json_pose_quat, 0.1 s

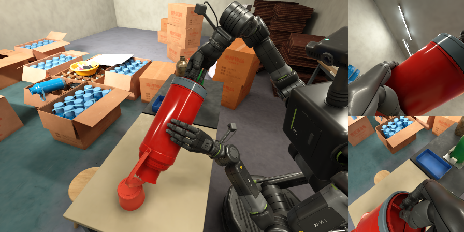R 597 -32 381, 40 56 -73, 29 -83 -47, 0, tips 14 39 124, 21 52 126, 5 53 126, -13 53 120, -27 49 109. L 627 55 261, 87 -47 12, -25 -65 -72, 96, tips -6 3 121, 20 -126 112, 3 -126 114, -14 -126 110, -29 -120 89. Camera 638 487 634, 0 -79 -62, -100 -3 4
{"right": {"position": [0.597, -0.032, 0.381], "rotation": [0.278, -0.925, -0.085, -0.244], "gripper": 0.000, "thumb": [0.014, 0.039, 0.124], "index": [0.021, 0.052, 0.126], "middle": [0.005, 0.053, 0.126], "ring": [-0.013, 0.053, 0.120], "little": [-0.027, 0.049, 0.109]}, "left": {"position": [0.627, 0.055, 0.261], "rotation": [0.117, -0.527, 0.404, -0.739], "gripper": 0.096, "thumb": [-0.006, 0.003, 0.121], "index": [0.020, -0.126, 0.112], "middle": [0.003, -0.126, 0.114], "ring": [-0.014, -0.126, 0.110], "little": [-0.029, -0.120, 0.089]}}

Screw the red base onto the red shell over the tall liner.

{"right": {"position": [0.597, -0.032, 0.376], "rotation": [0.301, -0.930, 0.001, -0.211], "thumb": [0.020, 0.084, 0.094], "index": [0.018, 0.021, 0.110], "middle": [0.005, 0.038, 0.117], "ring": [-0.013, 0.052, 0.121], "little": [-0.027, 0.050, 0.109]}, "left": {"position": [0.626, 0.053, 0.264], "rotation": [0.121, -0.526, 0.404, -0.739], "thumb": [-0.002, -0.031, 0.125], "index": [0.021, -0.118, 0.116], "middle": [0.004, -0.120, 0.116], "ring": [-0.013, -0.120, 0.113], "little": [-0.028, -0.117, 0.092]}}
